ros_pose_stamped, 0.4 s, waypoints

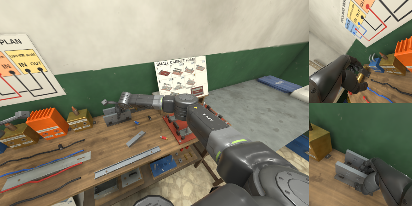R 629 13 61, -3 28 -96, 100 0 -3, 30, tips 15 24 124, 24 70 126, 7 69 126, -10 40 66, -21 39 59. L 500 480 242, 22 49 -85, -62 -60 -50, 45, tips 15 -17 124, 21 -76 126, 4 -77 125, -12 -77 122, -28 -79 109. Base. Head -22 39. Camera 79 -30 588, 71 -30 -64, -38 -93 1
right_pose: {position: {x: 0.6285, y: 0.0132, z: 0.0611}, orientation: {x: -0.701, y: -0.699, z: -0.088, w: 0.111}}
right_gripper: {position: 0.0302}
right_thumb: {thumb_x: 0.0153, thumb_y: 0.0243, thumb_z: 0.1245}
right_index: {index_x: 0.0235, index_y: 0.0696, index_z: 0.1258}
right_middle: {middle_x: 0.0065, middle_y: 0.0694, middle_z: 0.1257}
right_ring: {ring_x: -0.0096, ring_y: 0.0404, ring_z: 0.0664}
right_little: {little_x: -0.0213, little_y: 0.0388, little_z: 0.0594}
left_pose: {position: {x: 0.5001, y: 0.4797, z: 0.2422}, orientation: {x: -0.895, y: 0.350, z: -0.012, w: 0.277}}
left_gripper: {position: 0.0449}
left_thumb: {thumb_x: 0.0147, thumb_y: -0.0167, thumb_z: 0.1244}
left_index: {index_x: 0.0209, index_y: -0.0765, index_z: 0.1257}
left_middle: {middle_x: 0.0041, middle_y: -0.0767, middle_z: 0.1251}
left_ring: {ring_x: -0.0124, ring_y: -0.0773, ring_z: 0.1217}
left_little: {little_x: -0.0275, little_y: -0.0792, little_z: 0.1094}
base: {forward: 0.0000, left: 0.0000, turn_left: 0.000}
head: {pan: -0.389, tilt: 0.684}

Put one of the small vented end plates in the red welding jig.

right_pose: {position: {x: 0.6284, y: 0.0130, z: 0.0615}, orientation: {x: -0.701, y: -0.699, z: -0.088, w: 0.111}}
right_gripper: {position: 0.0126}
right_thumb: {thumb_x: 0.0153, thumb_y: 0.0317, thumb_z: 0.1245}
right_index: {index_x: 0.0235, index_y: 0.0589, index_z: 0.1258}
right_middle: {middle_x: 0.0065, middle_y: 0.0589, middle_z: 0.1257}
right_ring: {ring_x: -0.0097, ring_y: 0.0405, ring_z: 0.0666}
right_little: {little_x: -0.0211, little_y: 0.0388, little_z: 0.0594}
left_pose: {position: {x: 0.5002, y: 0.4795, z: 0.2422}, orientation: {x: -0.895, y: 0.350, z: -0.012, w: 0.277}}
left_gripper: {position: 0.0454}
left_thumb: {thumb_x: 0.0146, thumb_y: -0.0165, thumb_z: 0.1244}
left_index: {index_x: 0.0209, index_y: -0.0769, index_z: 0.1262}
left_middle: {middle_x: 0.0041, middle_y: -0.0768, middle_z: 0.1254}
left_ring: {ring_x: -0.0125, ring_y: -0.0772, ring_z: 0.1216}
left_little: {little_x: -0.0276, little_y: -0.0793, little_z: 0.1096}
base: {forward: -0.0002, left: 0.0002, turn_left: 0.000}
